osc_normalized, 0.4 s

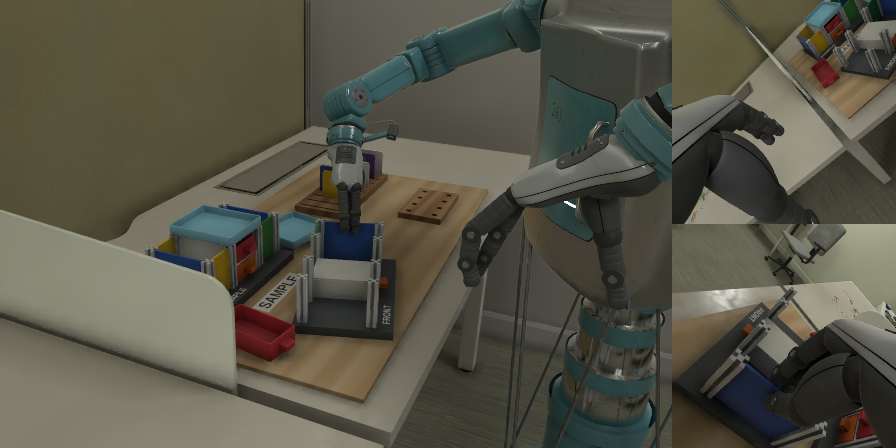R 423 -172 842, -1 9 -100, 21 97 8, 0, tips 15 40 124, 24 54 125, 7 54 125. L 329 362 1021, 0 0 -100, -87 50 0, 96, tips 15 12 123, 21 -106 124, 4 -106 125. Base. Camera 561 808 1278, -11 -91 -40, -99 11 2

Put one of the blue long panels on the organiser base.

[-0.003, 0.000, -0.003, 0.000, 0.000, 0.000, 0.91, -0.008, -0.115, 0.039, 0.013, 0.076, 0.024, 0.008, 0.066, 0.026, 0.000, 0.000, 0.000, 0.000, 0.000, 0.000, -1.00, 0.000, 0.000, 0.000, 0.000, 0.000, 0.000, 0.000, 0.000, 0.000, 0.000, 0.000, 0.000]
